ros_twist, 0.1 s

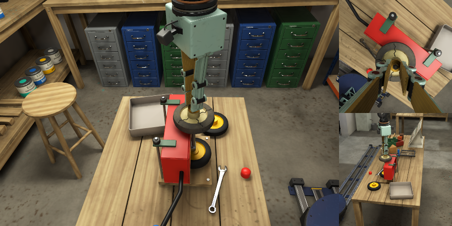R 770 -60 1040, 0 0 -100, 49 -87 0, 22. Base. Camera 764 428 1453, 11 -72 -69, -99 -9 -7

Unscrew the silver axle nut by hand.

twist: {linear: {x: 0.000, y: 0.000, z: 0.000}, angular: {x: 0.00, y: 0.00, z: 0.00}}
gripper: {position: 0.000}
cmd_vel: {linear: {x: 0.000, y: 0.000}, angular: {z: 0.00}}
